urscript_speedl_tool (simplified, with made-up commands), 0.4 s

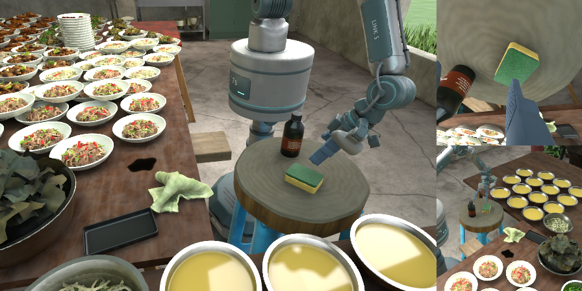R 280 461 614, -39 89 23, -49 1 -87, 90. Camera 1325, 1 57 82, 100 -1 0

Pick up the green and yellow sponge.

speedl(in_tool([0.018, 0.104, 0.001, 0.17, -0.04, 0.33]), a=5)
rq_move(0)
